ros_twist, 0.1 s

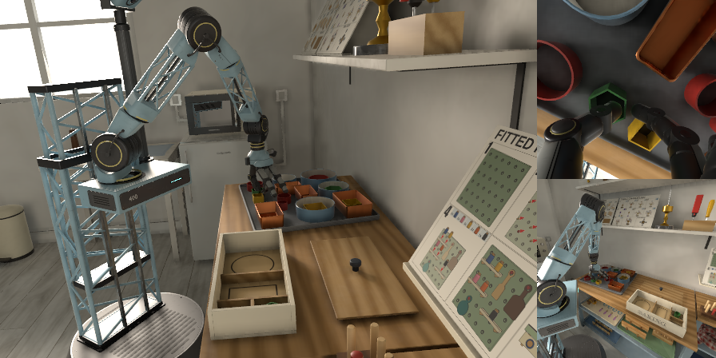R 338 467 46, 1 0 -100, 95 -31 1, 12, tips 0 -19 176, 30 124 157, 0 17 178, -30 124 157. Camera 1256 -890 604, -52 80 -30, 85 52 -6

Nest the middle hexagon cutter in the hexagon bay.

twist: {linear: {x: 0.000, y: 0.000, z: 0.000}, angular: {x: 0.00, y: 0.00, z: 0.00}}
gripper: {position: 0.006}
thumb: {thumb_x: 0.000, thumb_y: 0.030, thumb_z: 0.000}
index: {index_x: 0.000, index_y: 0.000, index_z: 0.000}
middle: {middle_x: 0.000, middle_y: -0.038, middle_z: 0.000}
ring: {ring_x: 0.000, ring_y: 0.000, ring_z: 0.000}
